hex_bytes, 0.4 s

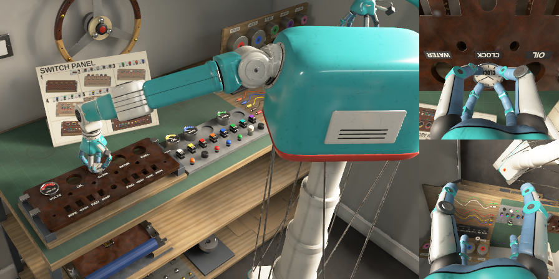R 541 637 1437, 0 100 0, -100 0 -9, 126, tips 0 -73 123, 72 0 123, 0 72 123, -72 0 123. L -322 1023 1136, 0 100 -1, -8 -1 -100, 33, tips 0 24 122, 23 0 122, 0 -22 122, -22 0 122. Base. Camera 1111, 4 62 79, 100 -6 0

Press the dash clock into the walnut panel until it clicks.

8008008008008008000008008008008008008008008008008008008008077ED6F0800800800A7280086280284F8007FC8007AB7FC7AF8007FD800800800
